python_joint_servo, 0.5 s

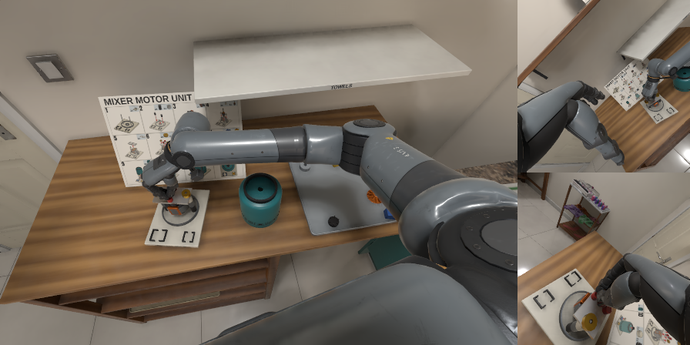R joints 56 32 -68 97 74 -49 -16, 516 100 1043, 1 5 -100, 10 99 5, 0, tips 17 42 123, 24 51 125, 6 49 124, -13 40 65. L joints 16 88 43 125 109 -104 25, 390 328 1485, 0 1 -100, -94 35 0, 96, tips 17 13 122, 29 -106 123, 6 -107 125, -18 -107 121. Torso joints 844. Base. Head -20 54. Camera 120 -24 1590, 56 -20 -80, -34 -94 0
right.servo_j([0.986, 0.564, -1.183, 1.692, 1.291, -0.856, -0.284])
right.gripper.move(0.000)
right.move_thumb(0.017, 0.042, 0.123)
right.move_index(0.024, 0.051, 0.125)
right.move_middle(0.006, 0.049, 0.124)
right.move_ring(-0.013, 0.040, 0.065)
left.servo_j([0.285, 1.532, 0.746, 2.175, 1.906, -1.812, 0.443])
left.gripper.move(0.096)
left.move_thumb(0.017, 0.013, 0.122)
left.move_index(0.029, -0.106, 0.123)
left.move_middle(0.006, -0.107, 0.125)
left.move_ring(-0.018, -0.107, 0.121)
torso.move(0.844)
base.move(0.000, 0.000, 0.000)
head.move(-0.343, 0.935)

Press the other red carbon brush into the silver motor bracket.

right.servo_j([0.976, 0.555, -1.191, 1.673, 1.287, -0.844, -0.298])
right.move_thumb(0.017, 0.043, 0.122)
right.move_index(0.024, 0.049, 0.124)
right.move_middle(0.006, 0.047, 0.124)
right.move_ring(-0.013, 0.041, 0.060)
left.servo_j([0.286, 1.536, 0.740, 2.174, 1.905, -1.806, 0.442])
